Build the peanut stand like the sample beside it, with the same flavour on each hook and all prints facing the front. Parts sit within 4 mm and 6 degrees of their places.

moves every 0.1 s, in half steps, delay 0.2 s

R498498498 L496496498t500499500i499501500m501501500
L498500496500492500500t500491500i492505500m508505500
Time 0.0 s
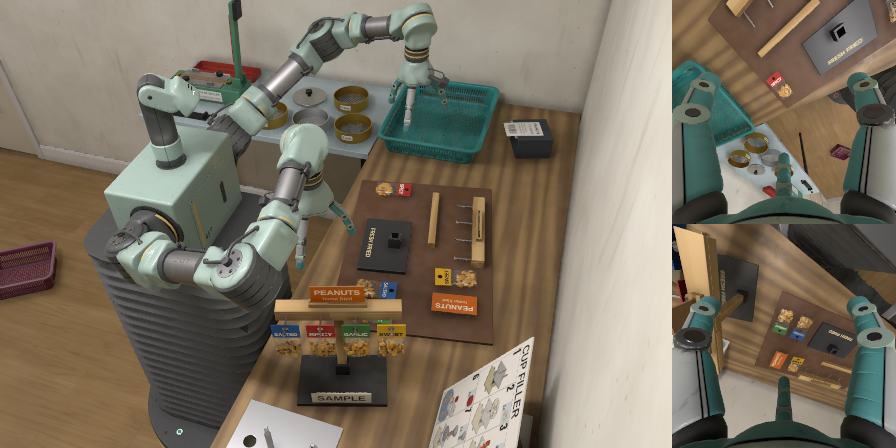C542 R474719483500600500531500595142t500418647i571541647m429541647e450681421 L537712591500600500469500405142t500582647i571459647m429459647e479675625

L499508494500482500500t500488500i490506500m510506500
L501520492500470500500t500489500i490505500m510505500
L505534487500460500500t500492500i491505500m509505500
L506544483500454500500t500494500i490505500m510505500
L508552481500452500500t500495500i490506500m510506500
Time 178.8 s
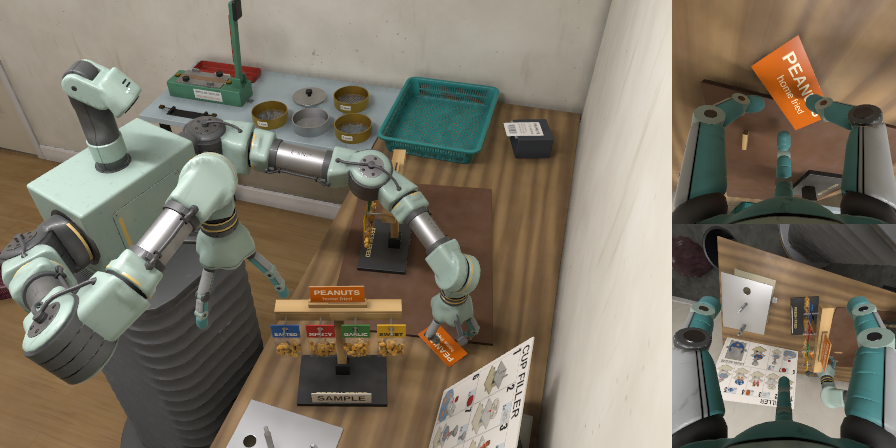C542 R445691423500600500558500581142t500418647i571541647m429541647e403652371 L548786470501599513419509443052t500536645i529483645m472483645e504700511

Lm498499501
Lt500502500i503498500m498499500
L496498498498500498500t500510500i509494500m491495500
L496500496497500494500t500516500i514492500m486492500
L495502494495500492500m488493500
L493502493495500492500i507496500
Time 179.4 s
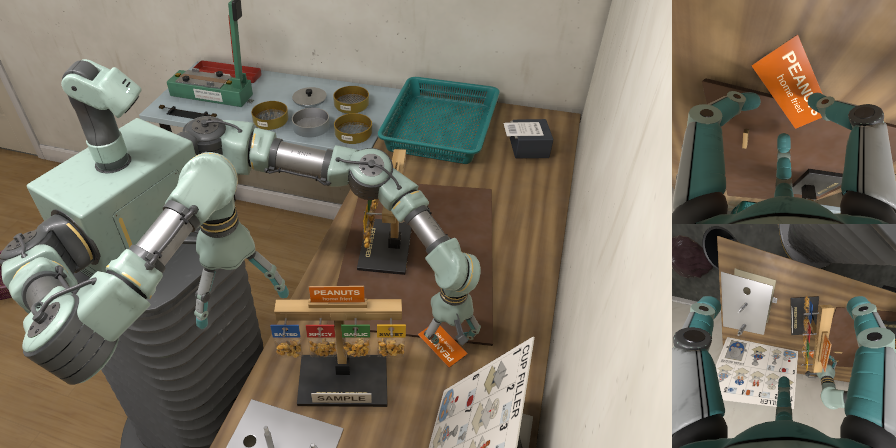C542 R445691423500600500558500581142t500418647i571541647m429541647e403652371 L548786469501599513419509443065t500541646i535480646m465480646e504699511

L493502493495500492500
L493502493495500490500
L495502492495500490500
L495502494495500492500
L496500496495500494500
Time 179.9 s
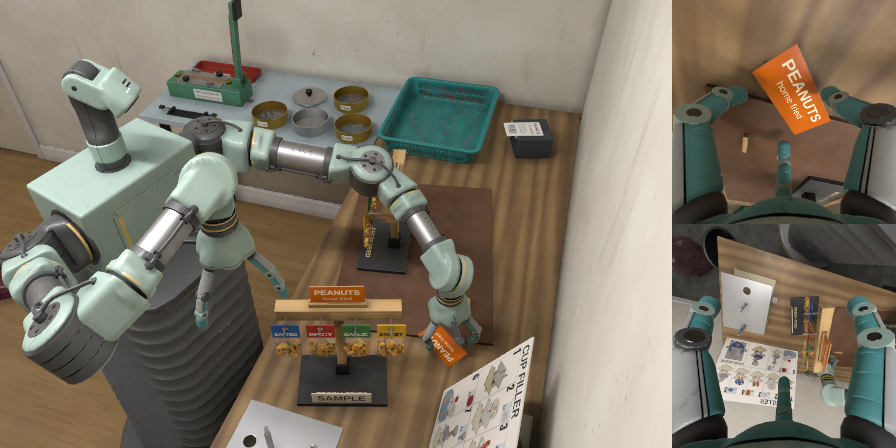C542 R445691423500600500558500581142t500418647i571541647m429541647e403652371 L548787468506599510419511442091t500554646i546473646m454473646e505699514

L496500498
L496504498498500496500
L496510498
L496514500
L496514500
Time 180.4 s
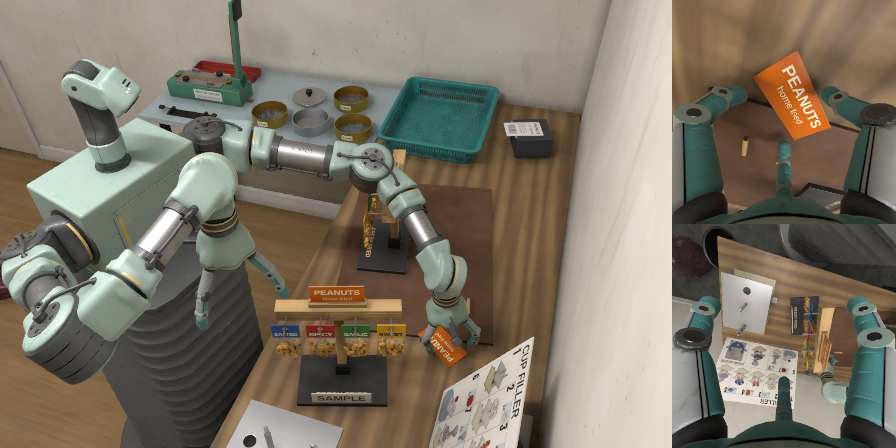C542 R445691423500600500558500581142t500418647i571541647m429541647e403652371 L548788467510599507419513442092t500554646i546473646m453473646e505699516

L498510500
L498506500t500498500i498501500m502501500
L498502500500498500500t500497500i496502500m504502500
L496498500500496500500t500499500i499501500m501501500
L494498501t500498500i497502500m503502500
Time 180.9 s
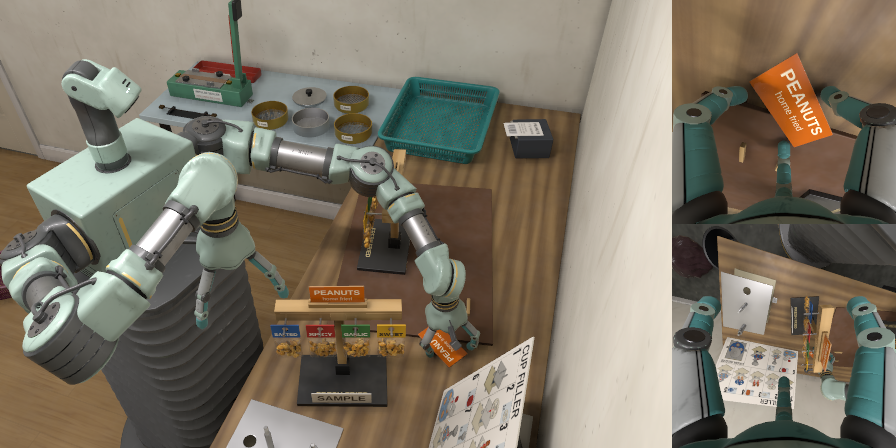C542 R445691423500600500558500581142t500418647i571541647m429541647e403652371 L548791467511599507420513442091t500554646i546473646m454473646e505701515

L494498501502494498500t500494500i493504500m508505500
L494498501502492498500t500490499i488507499m512508499
L492496499500486498500t500500501i501499500m500502500
L492498497500482500500t500504500
L490498497500478500500m494499501
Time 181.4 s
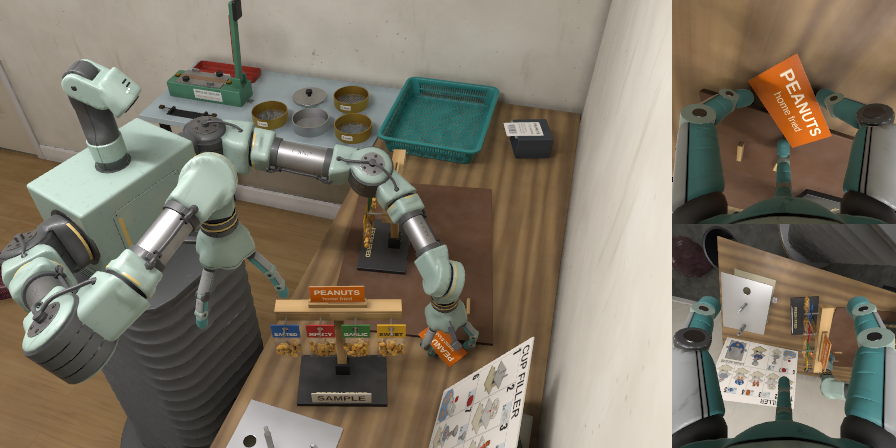C542 R445691423500600500558500581142t500418647i571541647m429541647e403652371 L548791467511599508422514439077t500547646i538478646m459475646e505701514

L490498499500476500500t500502500m495499501
L490496499498472500500
L490498499498470500500
L490498499500468500500m497501500
L490498501500466500500
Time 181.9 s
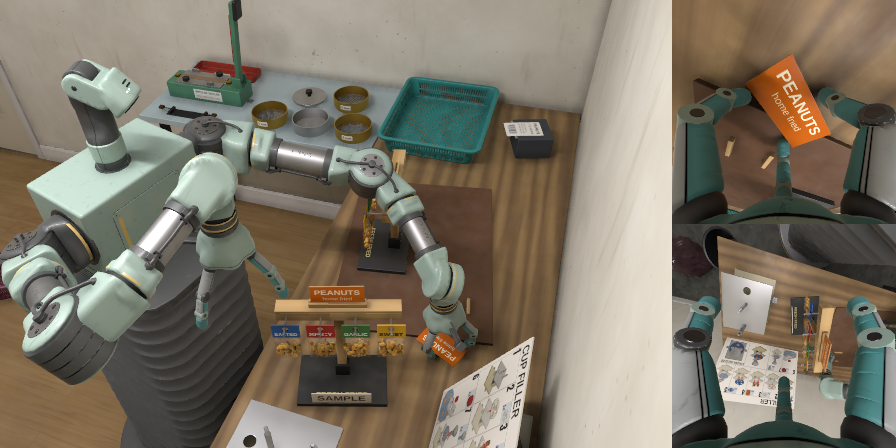C542 R445691422500600500558500581142t500418647i571541647m429541647e403652371 L546791466510599510432514428085t500551647i543475646m457474647e504700513

L490498501500464500500t500498500i499501500m499502500
L494498501500468498500i497502500m502503500
L496496496500474498500t500494500i492504500m507505500
L496496496500476498500t500491499i488507499m512508499
L496498498500472500500t500490499m512509499
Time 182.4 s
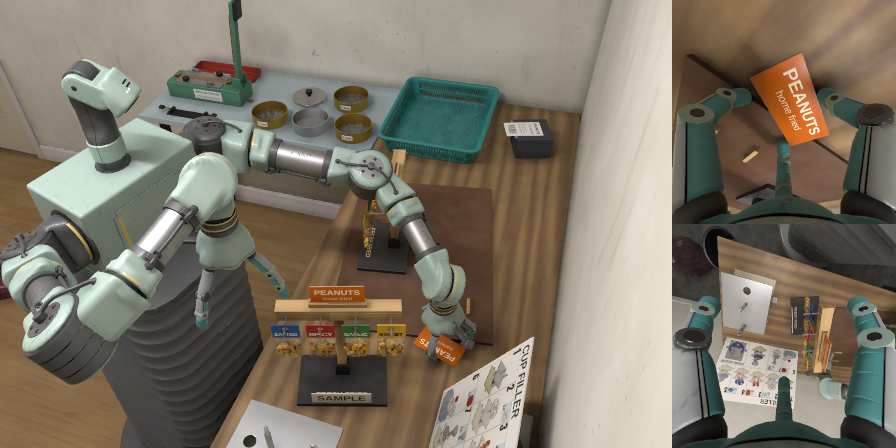C542 R445691423500600500558500581142t500418647i571541647m429541647e403652371 L545791467507599512450514414084t500550647i542476646m455473647e504700511

L496498504500470500500m508506499
L495498507500468500500t500501500i503499501m501503500
L495500509500468498500t500500501i502499501m502504500
L495500509500468498500t500497500i499500500
L495500509500470500500t500496500i498501500m500503500
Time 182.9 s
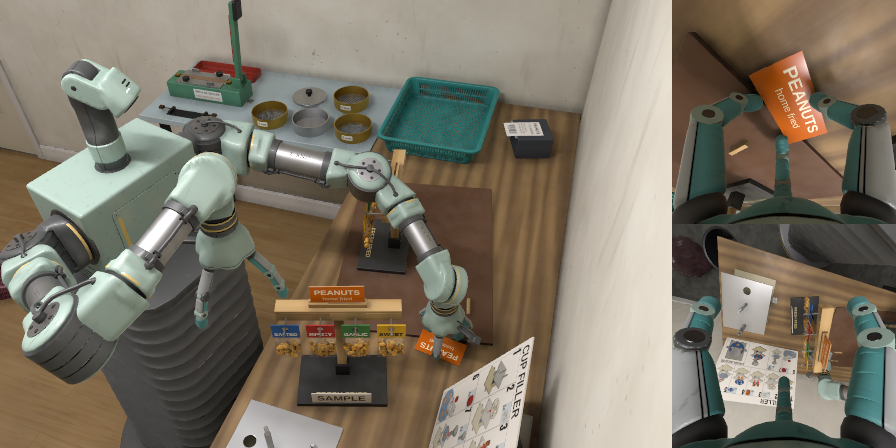C542 R444691423500600500558500581142t500418647i571541647m429541647e403652371 L545791467505599513468514406063t500541646i531482646m466477646e504700509

L495500509500474500500t500497500m498503500
L495500509500482500500i501500500
hold
hold
Lt500498500m497503501
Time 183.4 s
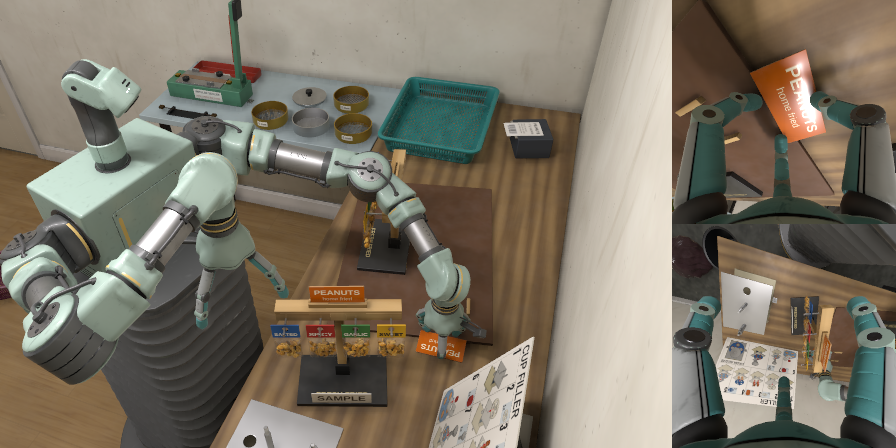C542 R445691423500600500558500581142t500418647i571541647m429541647e403652371 L544791468503599514486514402063t500542647i532482646m467476646e504700510

hold
hold
L496496502i501499500e499498486
L496490502e499494490
L496480500t500499499i502499500
L496474500t500503499i505497500m495500500
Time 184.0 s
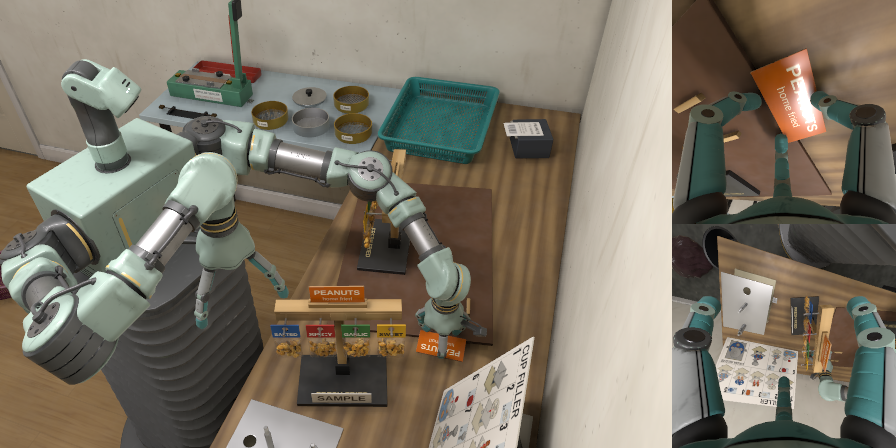C542 R445691423500600500558500581142t500418647i571541647m429541647e403652371 L544791468502599514488514402064t500542647i533481646m468477646e504700510

L496474498t500512500i512493501m489495500
L496482496498500500500t500520500i518489500m482490500
L495488492496502500500t500524500i523487500m478487500
L495490490496504500500t500526500i524486500m476486500
L495492488494504501500
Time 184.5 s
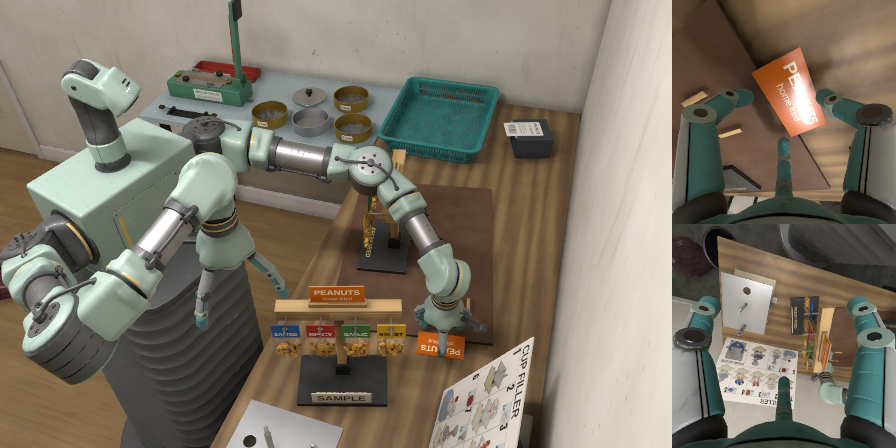C542 R445691423500600500558500581142t500418647i571541647m429541647e403652371 L544788468502599514488514402086t500552647i544475647m456475647e504696510

L495492486494506501500m491495499
L495492486494506501500
L493492487494506503500
L493494487494506503500
L493494487492506503500
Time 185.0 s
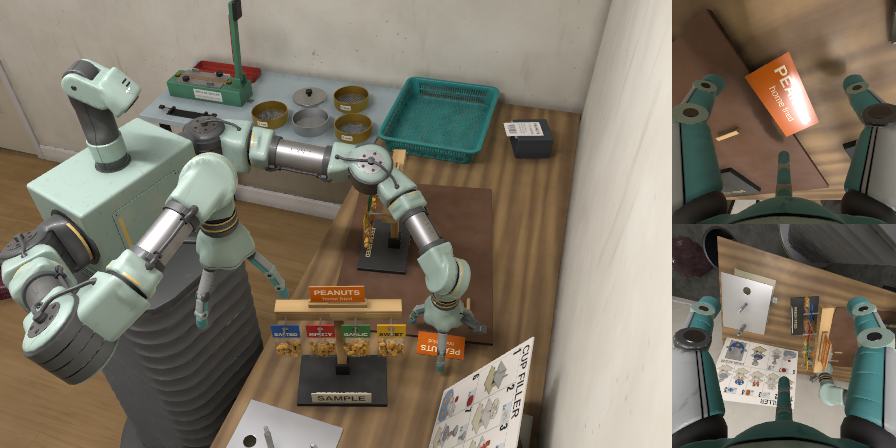C542 R445691423500600500558500581142t500418647i571541647m429541647e403652370 L544787466502599510485511402140t500578647i568461647m433461647e505696511

L494494484492506501500
L494496484492506501500
L494496484494504501500
L493498487494504501500
L493496487494504501500
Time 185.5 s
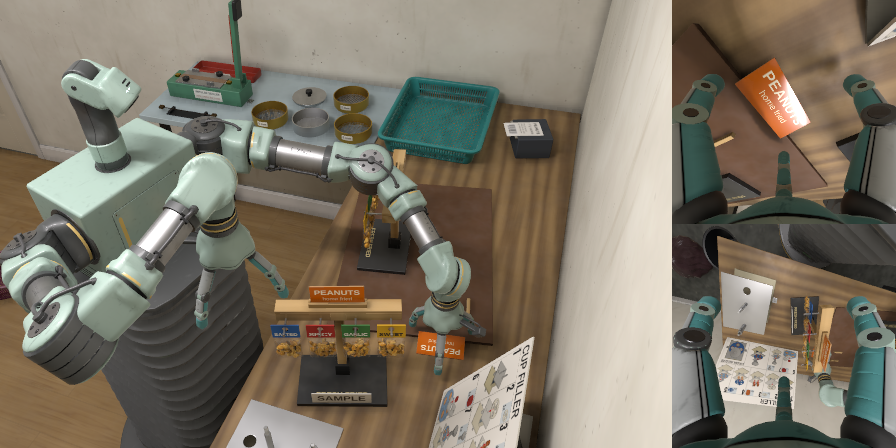C542 R445691423500600500558500581142t500418647i571541647m429541647e403652370 L543786462501600505480505402140t500578647i568461647m432461647e505696511

L493498489494504501500
L495498490494504501500
L495500492496504500500
L495500494496504500500
L495500494
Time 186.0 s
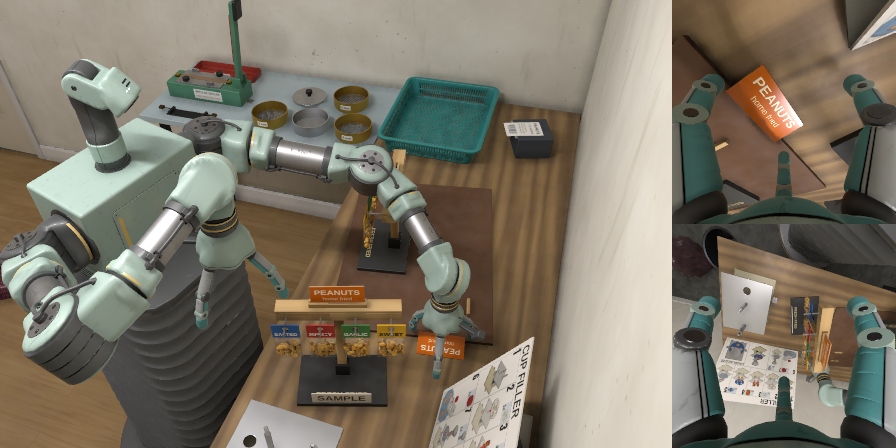C542 R445691423500600500558500581142t500418647i571541647m429541647e403652370 L542786459500600501478501403140t500578647i568461647m432461647e505697511

L496500496
hold
hold
hold
hold
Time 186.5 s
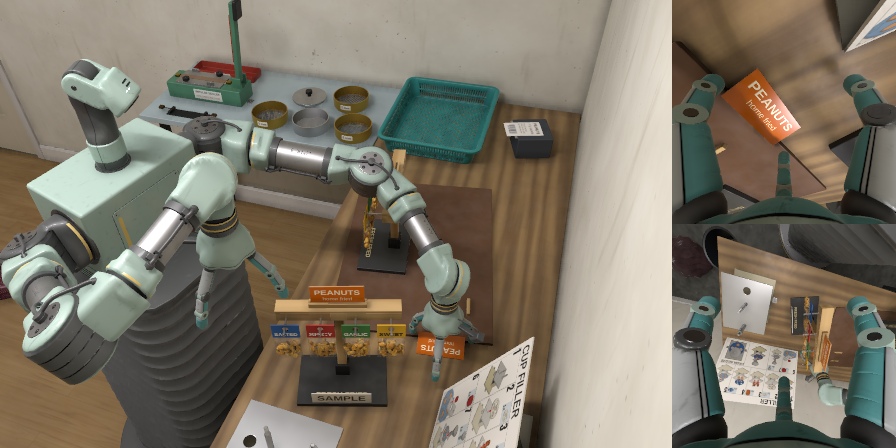C542 R445691423500600500558500581142t500418647i571541647m429541647e403652370 L542787458500600499476499403140t500578647i568461647m432461647e504698511

L498502498498496500500
L500508496498490502500
L500516496
L498518496
L496518500
L496516500
L498512502
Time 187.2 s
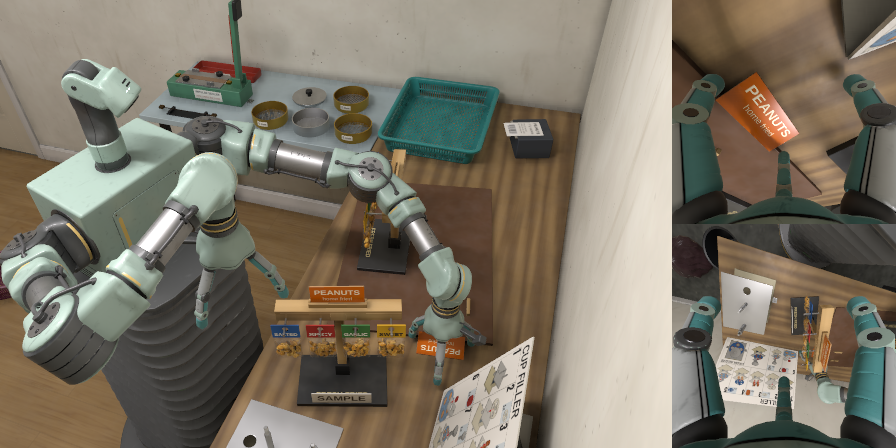C542 R445691423500600500558500581142t500418647i571541647m429541647e403652371 L542790457499600498480498402140t500578647i568461647m432461647e504700510

L498510500
L496506500
L496504500
hold
hold
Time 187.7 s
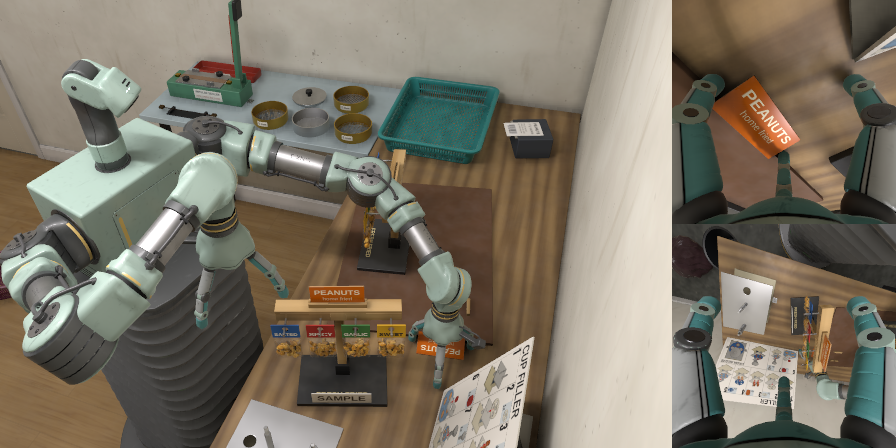C542 R445691423500600500558500581142t500418647i571541647m429541647e403652370 L542793457499600498480498402140t500578647i568461647m432461647e503703509

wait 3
Lt500491500i493504500m507504500
Lt500495501i498501501m503502501
Lt500495501i493504502m507504502
Lt500493502i488507503m511506503
Lt500492501i487508502m512507502
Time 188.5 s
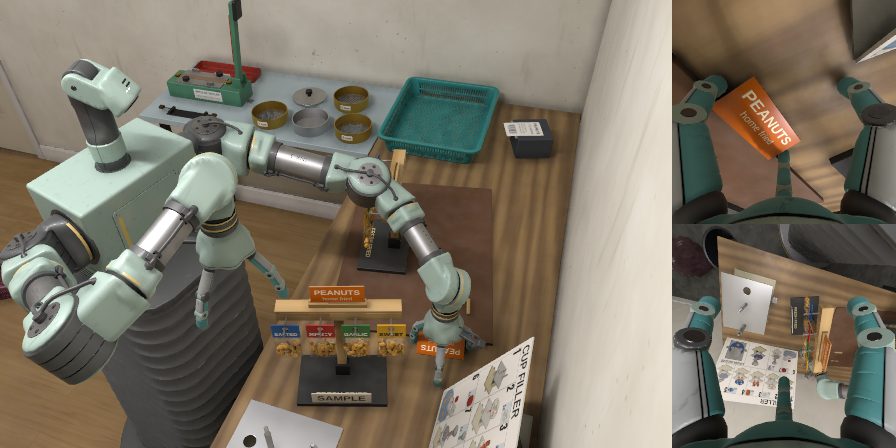C542 R445691423500600500558500581142t500418647i571541647m429541647e403652370 L542793457499600498480498402132t500572647i566462647m436463647e503703509

L496500500i488507502
Lt500496500m510505501
hold
L496500498498500500500t500499500
hold
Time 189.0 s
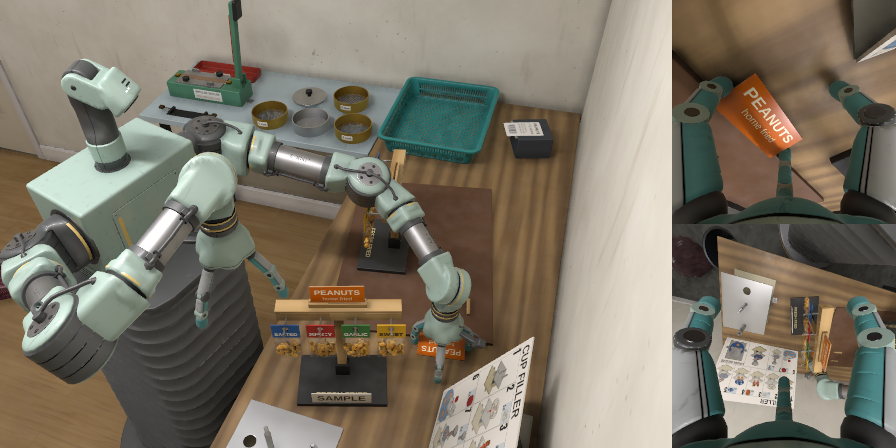C542 R444691423500600500558500581142t500418647i571541647m429541647e403652371 L543793458499600499480499402119t500564649i562466648m440467648e503703508

hold
hold
hold
hold
hold
hold
L494500501
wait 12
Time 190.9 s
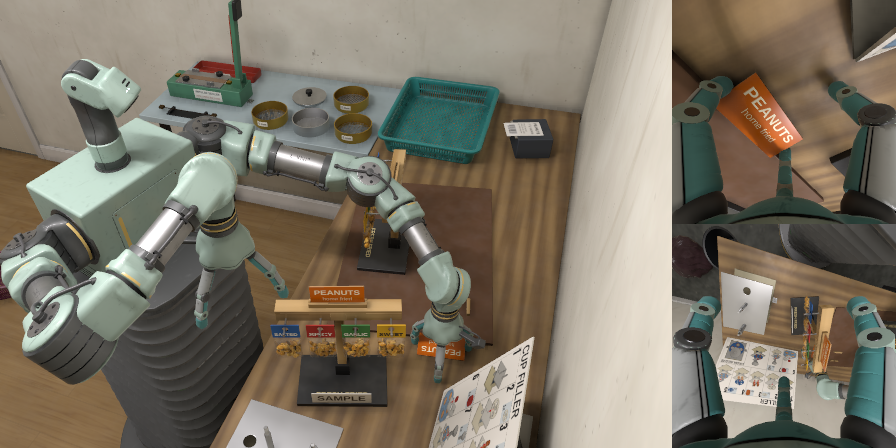C542 R445691423500600500558500581142t500418647i571541647m429541647e403652370 L542793458499600499480498402118t500563649i562466648m440468648e503703509

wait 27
L496498500
L496496500
L496492500
L496488498
L496484500
L496480500
L496480502
L498478502
L498480500
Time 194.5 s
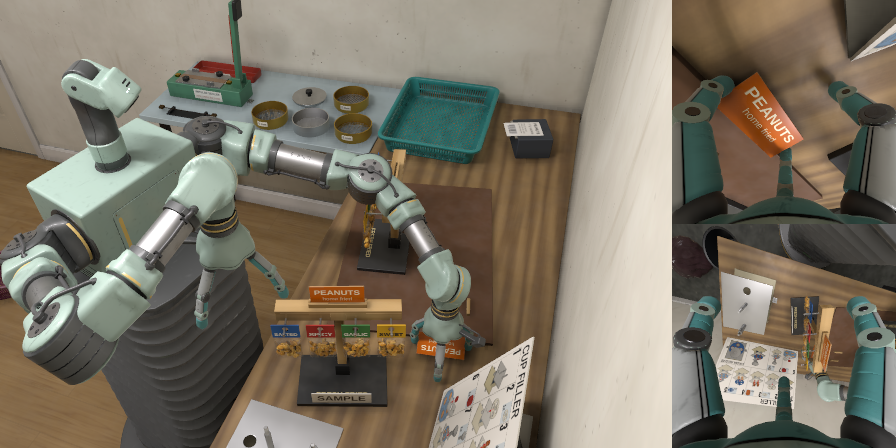C542 R445691423500600500558500581142t500418647i571541647m429541647e403652371 L542791457499600498480498402117t500563649i562468648m440469648e504701510

L496484500
L496488500
hold
hold
hold
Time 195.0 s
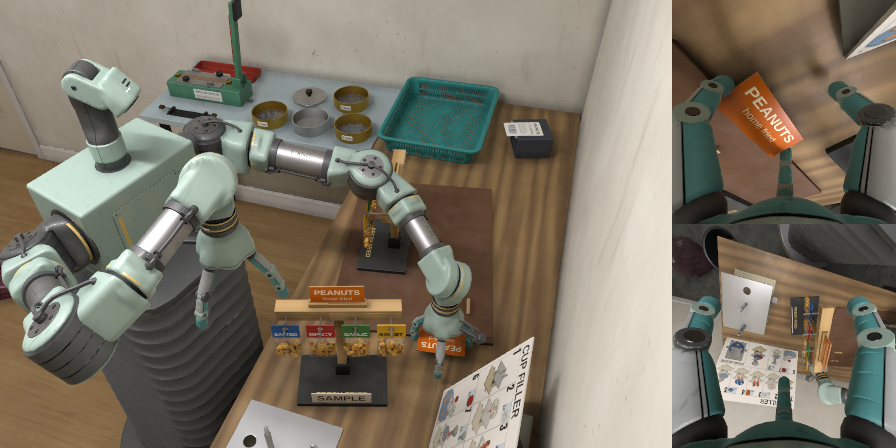C542 R445691423500600500558500581142t500418647i571541647m429541647e403652370 L542788457499600498480498402117t500563649i562468648m440469648e504699511

hold
L504458498
L512422495
L518390494
L519382494
L519380494
L519378494e498440480
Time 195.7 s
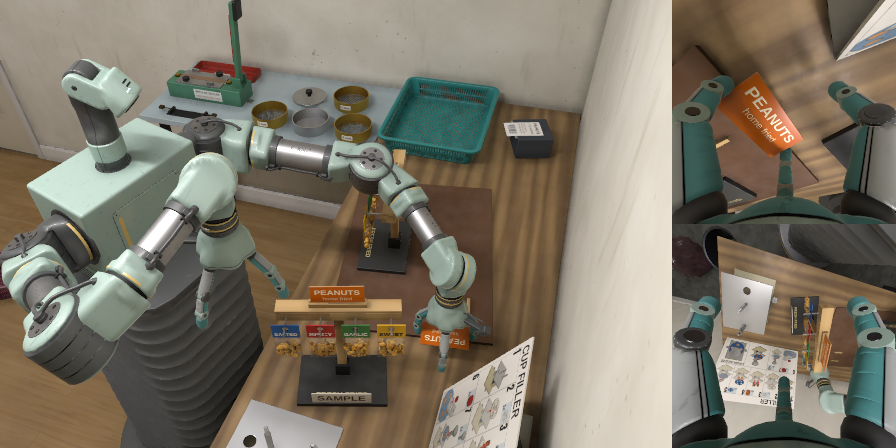C542 R445691423500600500558500581142t500418647i571541647m429541647e403652371 L544779457499600498480498402117t500563649i562468648m440469648e505694511

L519380494
L519380494
L519380494
L519378494
L519380494
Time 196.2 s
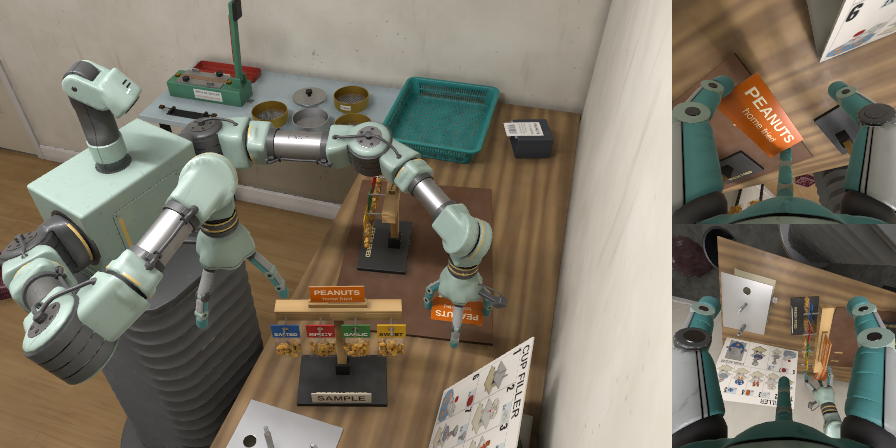C542 R445691423500600500558500581142t500418647i571541647m429541647e403653371 L549755455499600498480498402117t500563649i562468648m440469648e505681510

L519380494
L519382492
L518388494
L510420495
L500454500
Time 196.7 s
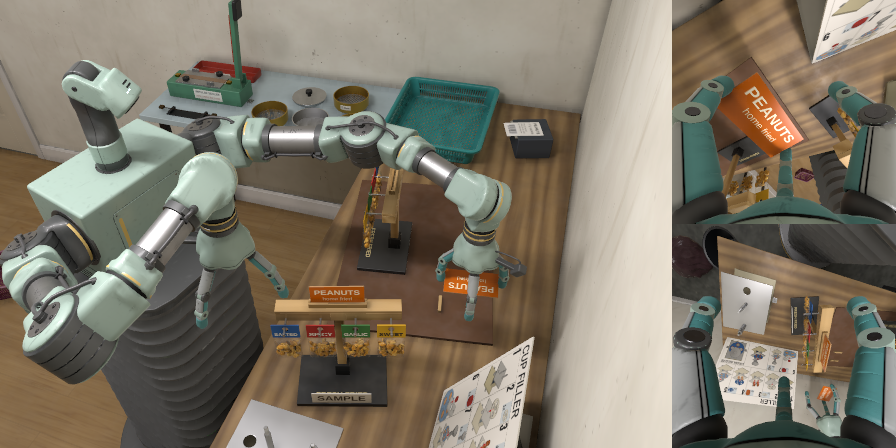C542 R445691423500600500558500581142t500418647i571541647m429541647e403653371 L554731454499600498480498402117t500563649i562468648m440469648e502672503

L494482503
hold
hold
hold
hold
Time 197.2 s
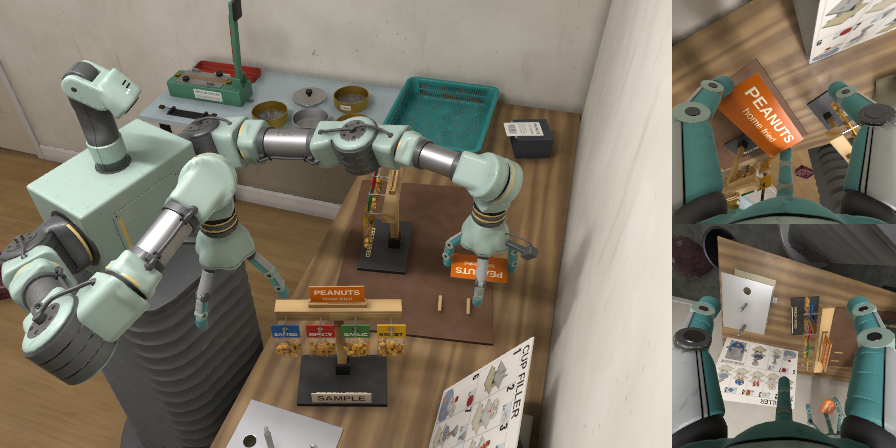C542 R444691422500600500558500581142t500418647i571541647m429541647e403653371 L556721453499600498480498402117t500563649i562468648m440469648e499669495

hold
hold
L492498503 B499500500
B492500504
B479500512
B464500520
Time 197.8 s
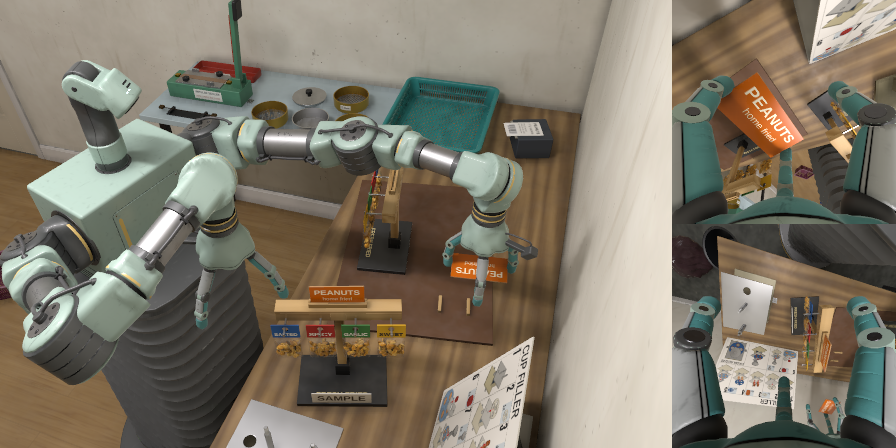C542 R445691423500600500558500582142t500418647i571541647m429541647e402653371 L556721453499600498480498402117t500563649i562468648m440469648e499669495

B452499527
L478488516 B444499531
L479494510 B441499532
B443499531
B450499528
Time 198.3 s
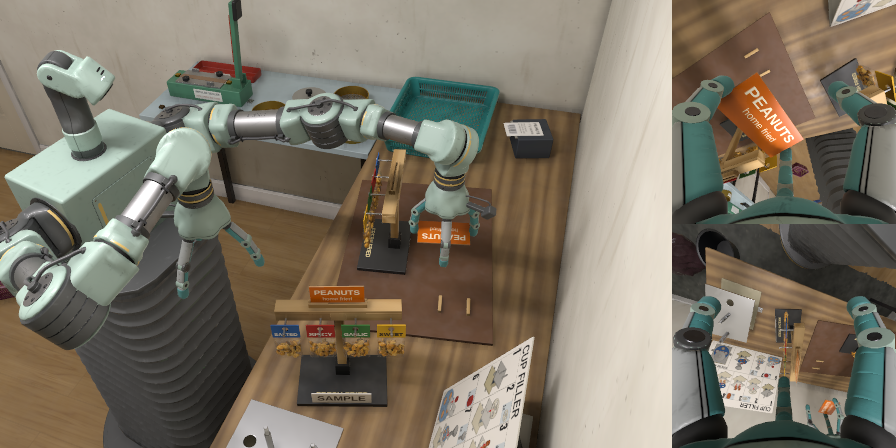C542 R432691440500600500551500586142t500418647i571541647m429541647e395652384 L542720479499600498488498401117t500563649i562468648m440469648e482668518

B461499523
L503504494 B474500515
L506502495 B489500507
hold
hold
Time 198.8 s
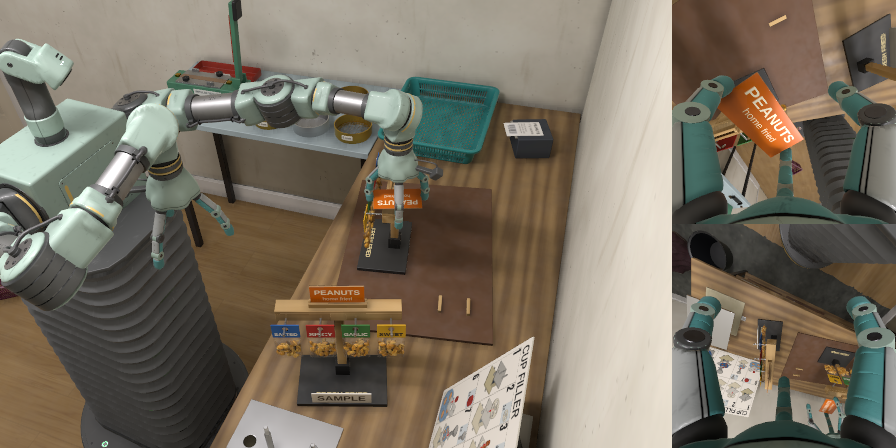C542 R416691459500600500543500590142t500418647i571541647m429541647e384653400 L520720509500600497497497400117t500563649i562468648m440469648e458670539

hold
hold
hold
hold
hold
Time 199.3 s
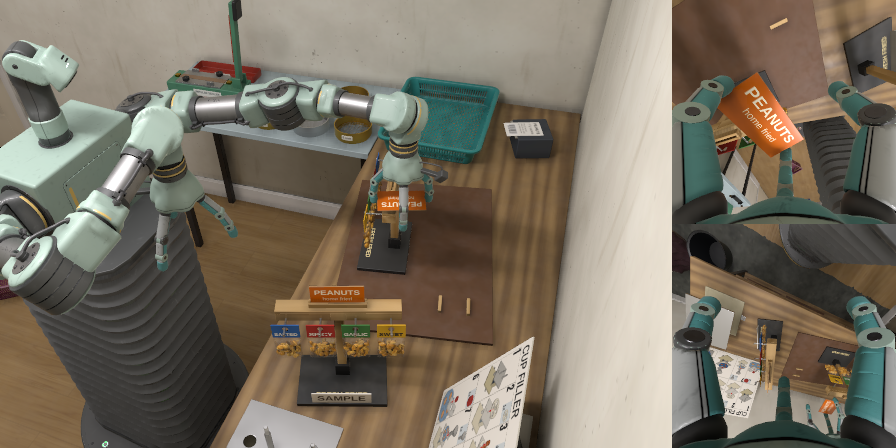C542 R417691458500600500543500590142t500418647i571541647m429541647e385653400 L522721508499600498497498400117t500563649i562468648m440469648e458669539

hold
hold
hold
hold
hold
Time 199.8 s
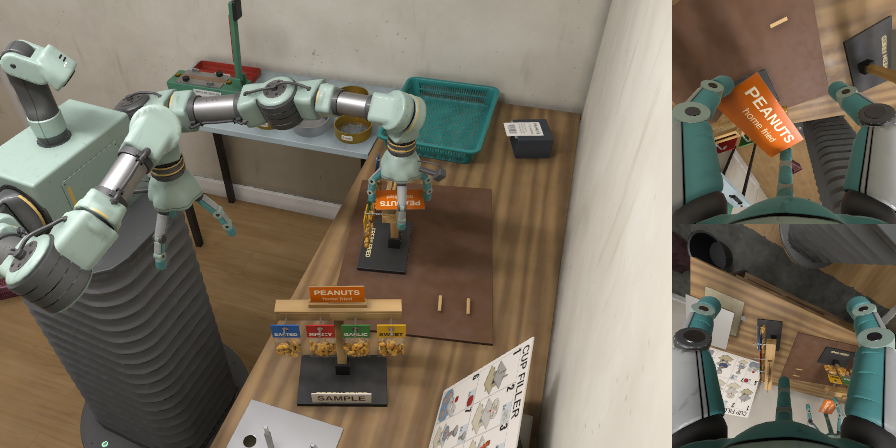C542 R417691458500600500543500590142t500418647i571541647m429541647e384653400 L522721508499600498497498400117t500563649i562468648m440469648e457669539

hold
hold
hold
L490500501504512496500
L486498501509524493500
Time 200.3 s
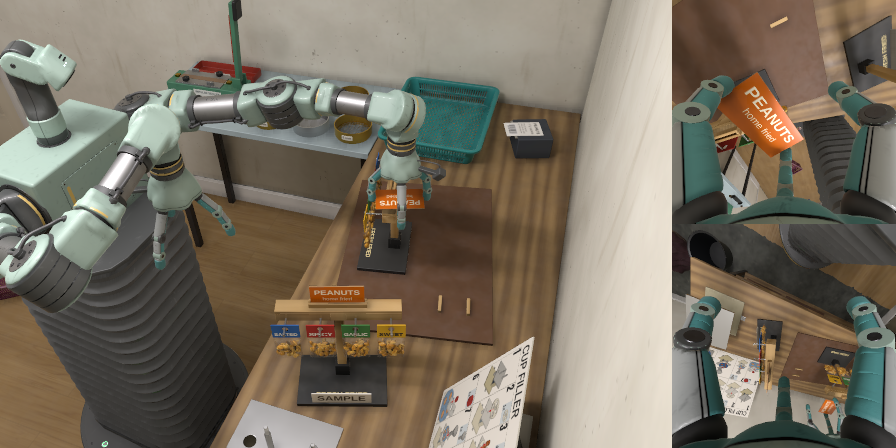C542 R417691459500600500543500590142t500418647i571541647m429541647e384653400 L522721508500600498497498400117t500563649i562468648m440469648e457669539

L482498504513536489500
L481496506515542488500
L481496506517544488500
L479498506519544490500
L479498506519546492500
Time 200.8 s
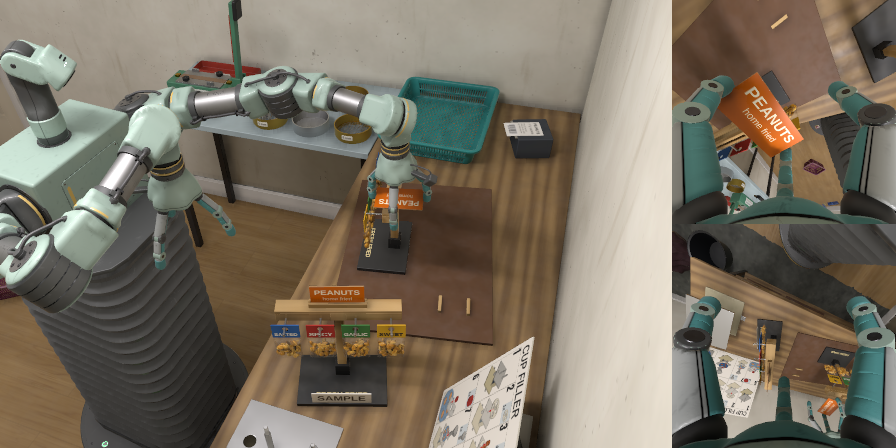C542 R417691459500600500543500590142t500418647i571541647m429541647e384653400 L520721509505600505478506403117t500563649i562468648m440469648e458667545

L479498506519546492500
L479498506519546494500
L479498506519546494500
L479498506520546496500
L479498508520546498500
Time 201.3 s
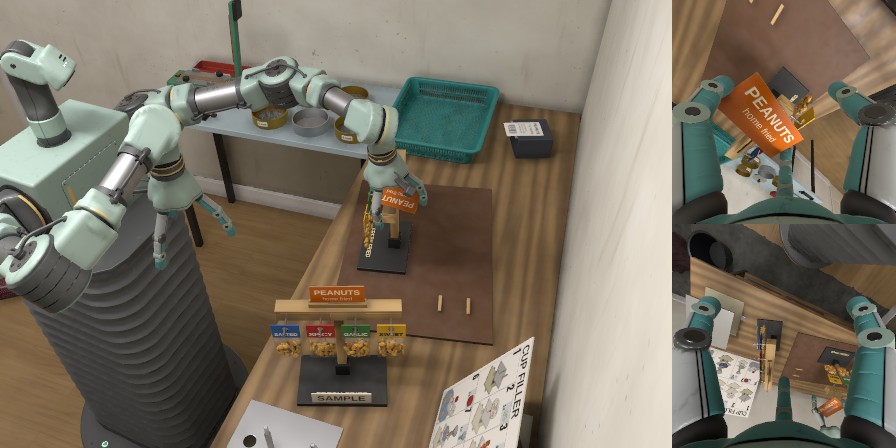C542 R417691459500600500543500590142t500418647i571541647m429541647e384653400 L517721510515598515449520417117t500563649i562468648m440469648e458664552

L479498506520544498500
L479498506520544498500
L479500508522544500500
L479500508522546500500
L479500508522546502500
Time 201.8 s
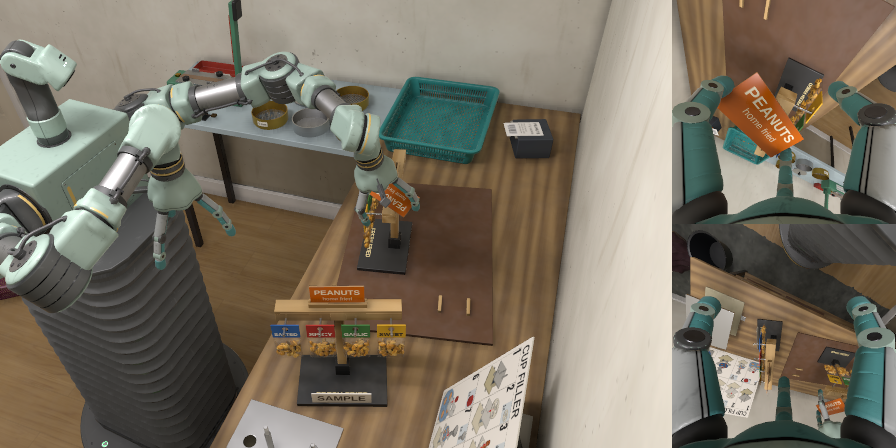C542 R417691459500600500543500590142t500418647i571541647m429541647e384653400 L513721512523595523426532441117t500563649i562468648m440469648e458663555

L479500508522544502500
L479500508522544502500
L481500508522544504500
L481500508522544504500
L481500508522544504500
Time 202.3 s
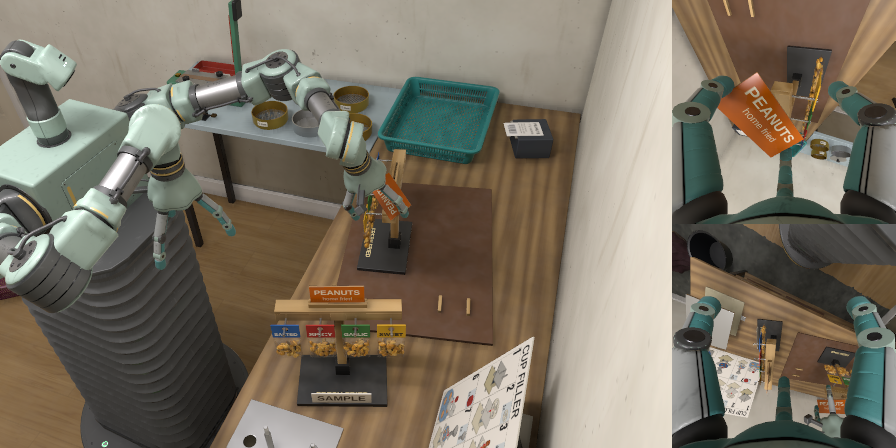C542 R417691459500600500543500590142t500418647i571541647m429541647e384653400 L510722514530591529412538473117t500563649i562468648m440469648e458663558

L481500508524544504500
L481502508525544506500
L481502508525542506500
L481502510525542506500
L481502510525542506500
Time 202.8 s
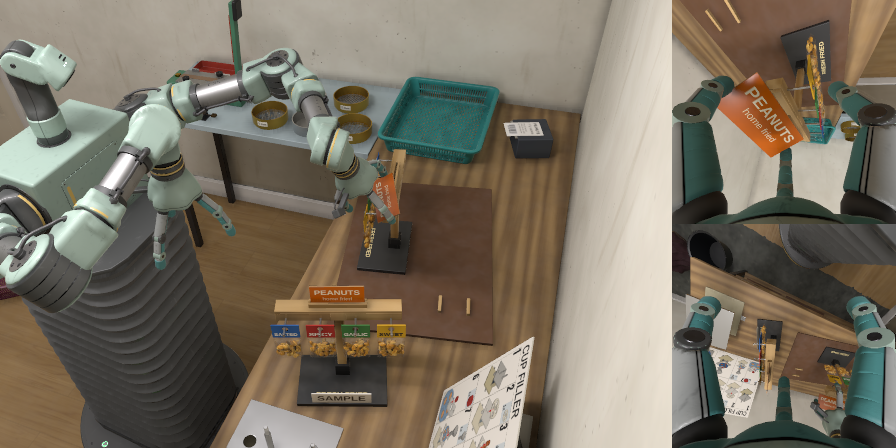C542 R417691459500600500543500590142t500418647i571541647m429541647e384653400 L507722515537587533407537505117t500563649i562468648m440469648e458664561

L481502510525544508500
L481502510525544508500
L481502510525542508500
L483502510525542506500
L483502510525542506500
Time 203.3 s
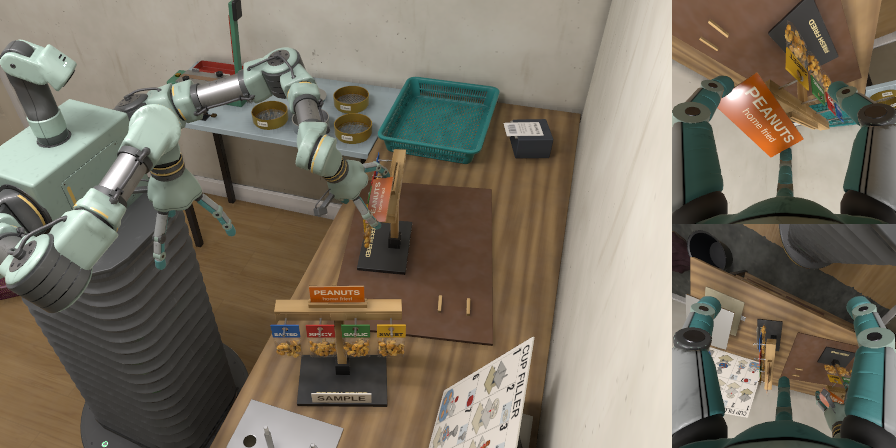C542 R417691459500600500543500590142t500418647i571541647m429541647e384653400 L504723518544582535414528542117t500563649i562468648m440469648e458665564

L483504510525542508500
L483504510527542507500
L483504510527542507500
L483504510525540506500
L489502507519528504500
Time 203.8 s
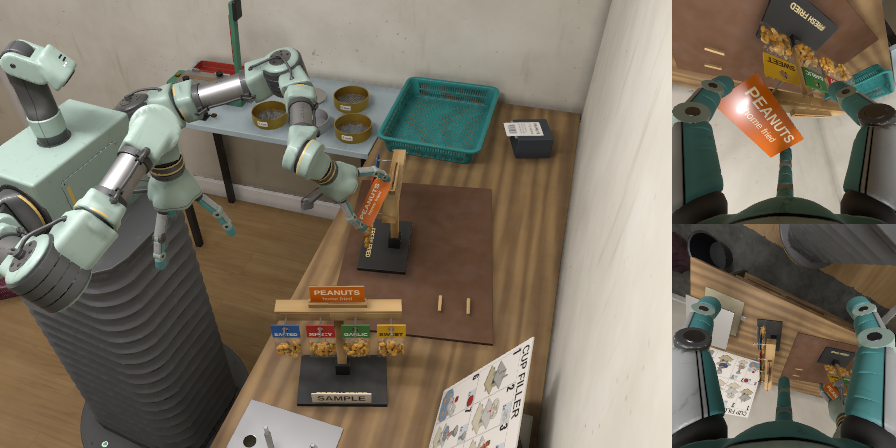C542 R417691459500600500543500590142t500418647i571541647m429541647e384653400 L501724519550579536428516567117t500563649i562468648m440469648e458666567

hold
hold
L496496500
hold
hold
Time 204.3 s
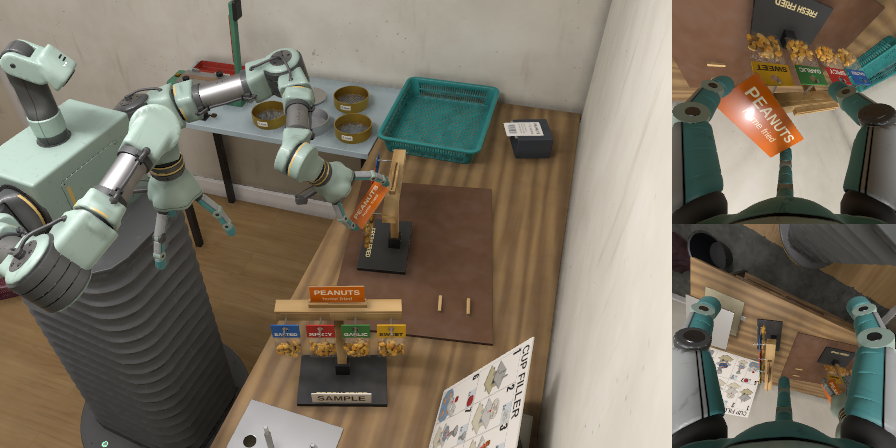C542 R417691459500600500543500590142t500418647i571541647m429541647e384653400 L500725521555576535441505581117t500563649i562468648m440469648e458668569

L492500503508514501500
L489502507517526504500
L485504510523536506500
L485504510527540505500
L485506510527542505500
L485506512529542505500
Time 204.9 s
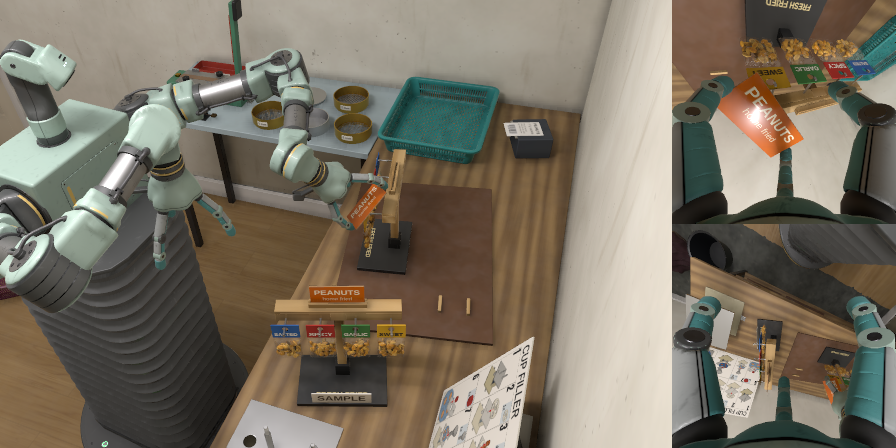C542 R417691459500600500543500590142t500418647i571541647m429541647e384653400 L499726522557575534451498587117t500563649i562468648m440469648e458669571

L485508512529542505500
L485506512529542505500e500528520
L487506511528540503500e500532522
L487508511528540503500
L487508511528540503500
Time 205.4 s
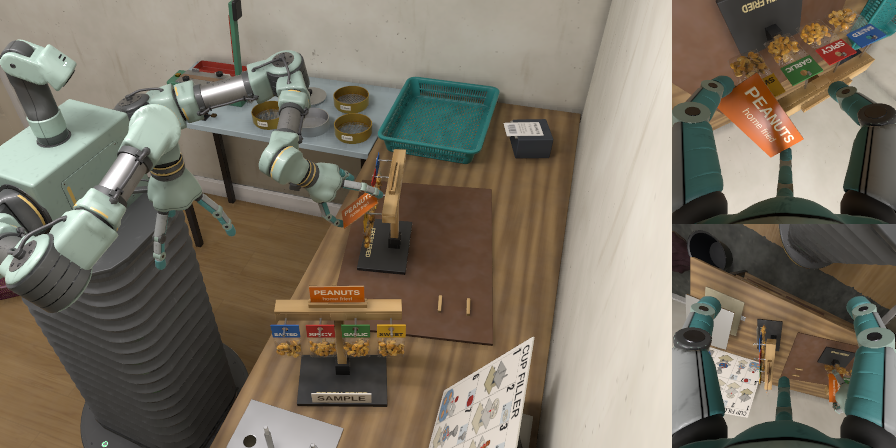C542 R417691459500600500543500590142t500418647i571541647m429541647e384653400 L496728524565570530482476595117t500563649i562468648m440469648e458672575

L487508511528540503500
L487508511528540503500
L487510511528540501500
L487510513530540501500
L487510513530540499500
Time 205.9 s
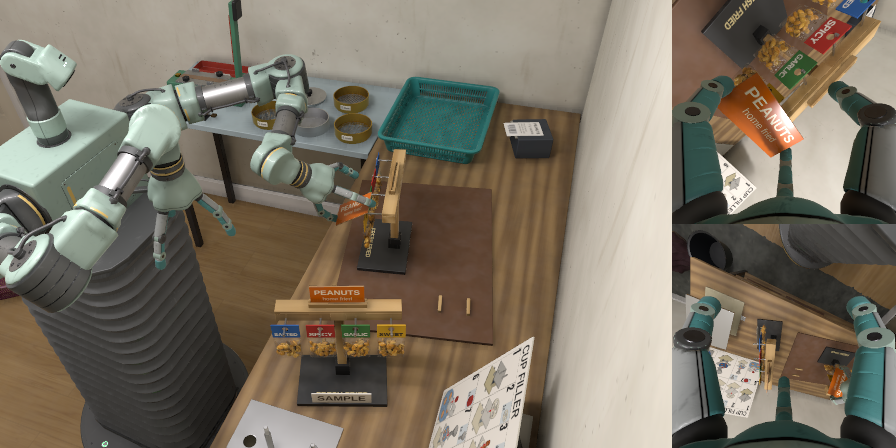C542 R417691459500600500543500590142t500418647i571541647m429541647e384653400 L495730526571566524509457590117t500563649i562468648m440469648e457677580

L489510513530540499500
L489512511530540497500
L491512511530540497500
L491512513530540497500
L491512513530540495500
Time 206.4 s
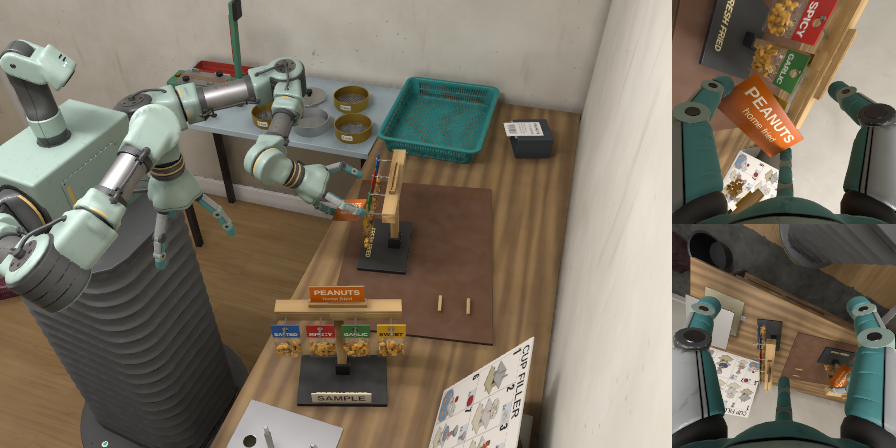C542 R417691459500600500543500590142t500418647i571541647m429541647e384653400 L493733529577561516533439573117t500563649i562468648m440469648e456683587

L491512513530540495500
L493512513531540493500
L493514513531538493500
L495514513531538491500
L495514511531538489500
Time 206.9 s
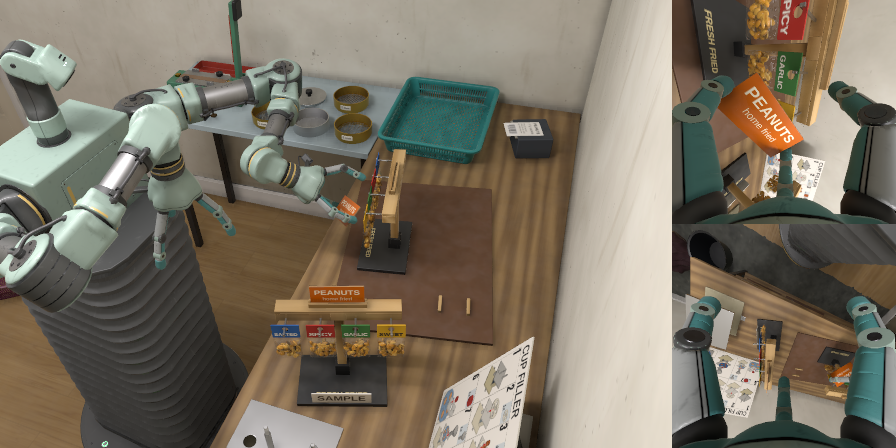C542 R417691459500600500543500590142t500418647i571541647m429541647e384653400 L492736531583556506547425546117t500563649i562468648m440469648e452688595

L497514510531538487500
L499514510531538487500
L501512510531538485500
L503512510529536485500
L507510507525532485500
